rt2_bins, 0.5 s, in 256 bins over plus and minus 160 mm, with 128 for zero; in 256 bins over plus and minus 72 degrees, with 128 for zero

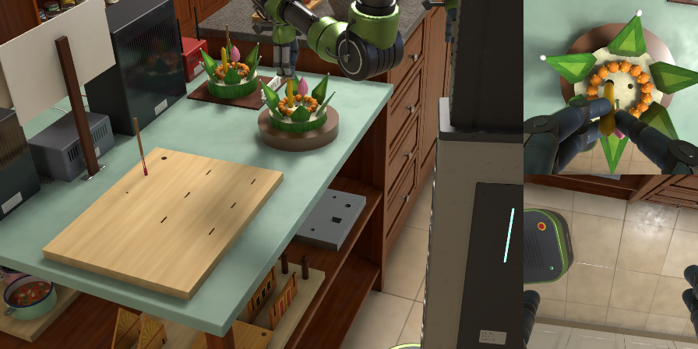R 563 71 188, 0 0 -100, 100 0 0, 126, tips 0 -75 146, 12 74 147, -12 74 147. L 426 474 176, -1 -3 -100, 97 -23 0, 3, tips 0 11 146, 12 -9 146, -12 -10 147. Base. Camera -1114 174 896, 81 21 -55, 20 -98 -7

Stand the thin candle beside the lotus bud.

0 128 128 128 128 128 128 0 128 128 128 128 128 128 128 128 128 128 128 119 128 128 128 255 128 128 128 128 128 128 128 128 128 128 128 128
